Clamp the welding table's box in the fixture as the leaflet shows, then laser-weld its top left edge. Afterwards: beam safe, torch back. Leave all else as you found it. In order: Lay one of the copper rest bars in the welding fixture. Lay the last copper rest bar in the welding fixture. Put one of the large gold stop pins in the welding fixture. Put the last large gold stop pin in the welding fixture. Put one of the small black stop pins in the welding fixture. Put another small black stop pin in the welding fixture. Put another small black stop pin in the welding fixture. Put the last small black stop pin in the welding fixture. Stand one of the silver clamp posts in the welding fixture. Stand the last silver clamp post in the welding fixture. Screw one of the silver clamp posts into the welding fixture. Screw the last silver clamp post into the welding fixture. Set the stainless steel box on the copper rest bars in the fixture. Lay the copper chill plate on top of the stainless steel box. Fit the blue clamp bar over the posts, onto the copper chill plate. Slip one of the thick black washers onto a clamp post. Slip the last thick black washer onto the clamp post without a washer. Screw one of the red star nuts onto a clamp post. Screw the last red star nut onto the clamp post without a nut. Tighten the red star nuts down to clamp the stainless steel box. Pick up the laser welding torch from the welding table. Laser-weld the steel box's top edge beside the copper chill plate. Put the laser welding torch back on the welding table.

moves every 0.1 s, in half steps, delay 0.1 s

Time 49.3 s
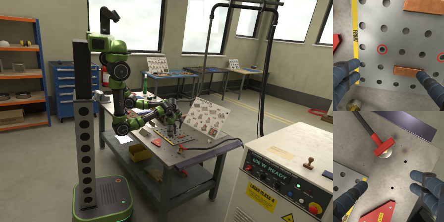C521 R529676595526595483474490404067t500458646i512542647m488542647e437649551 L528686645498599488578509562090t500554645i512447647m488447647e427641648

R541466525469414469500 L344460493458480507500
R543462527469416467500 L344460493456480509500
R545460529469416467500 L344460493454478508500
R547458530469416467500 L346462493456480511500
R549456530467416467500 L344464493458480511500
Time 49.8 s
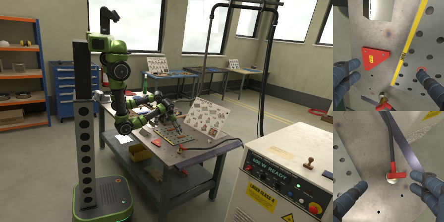C521 R538668601557582489529467410067t500458646i512542647m488542647e441648554 L496678643498591459567532567089t500554645i512447647m488447647e400648651

R551454528465418467500 L346464493460482513500
R551454528463418469500 L344466493464482513500
R551452528463418469500 L346466491468486513500
R553454526461418471500 L344468487472490513500
R553456524461418471500 L352466483476494511500
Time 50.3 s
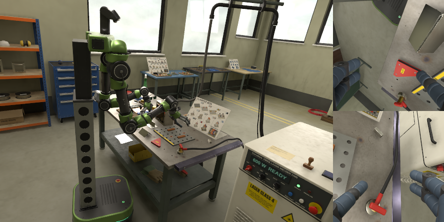C521 R550659608575566510561438451067t500458646i512542647m488542647e450646558 L464670641499577436556554564089t500554645i512447647m488447647e374647647

R553456522459418473500 L363466480482496511500
R553458522459418475500 L393472480486498510500
R555460520457418477500 L436484486
R555462520457418481500 L472494493
R555462520457416481500
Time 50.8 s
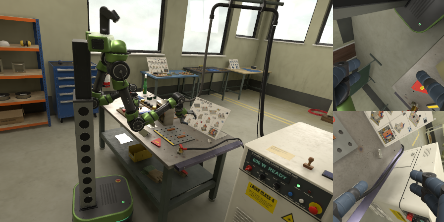C521 R562650613572558537559420511067t500458646i512542647m488542647e464642563 L441664638496569428550564558089t500554645i512447647m488447647e359643638

R553464518457416483500
R549464518456416485500
R547464520458416485500
R545464521458416487500
R543468521458414487500
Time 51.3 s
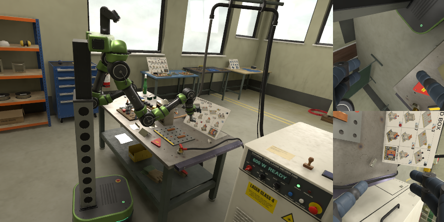C521 R573643618550566556526427563067t500458646i512542647m488542647e480632569 L441664638496569427550564558089t500554645i512447647m488447647e358643638

R541468521458414487500
R539468521460414489500
R535466521460414487500
R533466521460414487500
R531468519458416487500
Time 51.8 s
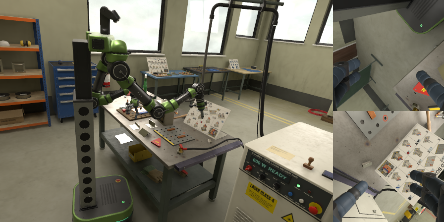C521 R581637622520580557473448581067t500458646i512542647m488542647e494619575 L441664638496569427550564558089t500554645i512447647m488447647e358643638

R533466519458416487500
R533466519458416487500
R535464519458416485500
R535462517456416485500
R537460517457418483500
